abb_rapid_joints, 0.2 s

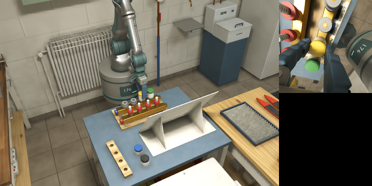R joints -1 14 139 -1 27 -92, 374 2 970, 0 -1 -100, -100 -7 0, 43. Torso joints 226. Base. Camera 1544 -451 1973, -73 28 -63, 39 92 -5
MoveAbsJ [-0.6,14.1,139.2,-0.7,26.5,-92.5], vmax, fine, tool0;
g_MoveTo 43.0;
Set_torso [226.2];
Set_base [0.0,0.0,0.0];

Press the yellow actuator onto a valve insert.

g_MoveTo 53.2;
